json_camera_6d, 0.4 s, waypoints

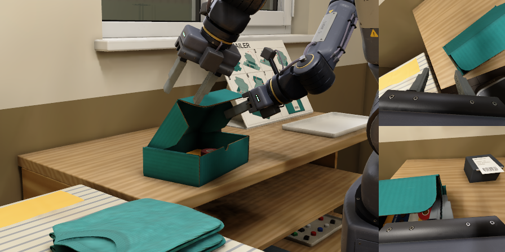R 99 -31 1183, -75 36 56, 54 -16 82, 2. L -11 -66 961, -47 76 45, 87 31 39, 55. Base. Camera 326, 1 -98 -20
{"right": {"position": [0.099, -0.031, 1.183], "rotation": [-0.386, -0.919, 0.079, 0.544, -0.158, 0.824], "gripper": 0.002}, "left": {"position": [-0.011, -0.066, 0.961], "rotation": [-0.155, -0.575, 0.804, 0.868, 0.310, 0.388], "gripper": 0.055}, "base": [0.000, 0.000, 0.000]}

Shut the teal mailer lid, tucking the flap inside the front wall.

{"right": {"position": [0.098, -0.030, 1.183], "rotation": [-0.389, -0.917, 0.087, 0.548, -0.155, 0.822], "gripper": 0.000}, "left": {"position": [0.019, -0.093, 1.042], "rotation": [0.367, -0.225, 0.903, 0.919, 0.239, -0.315], "gripper": 0.055}, "base": [0.000, 0.000, 0.000]}
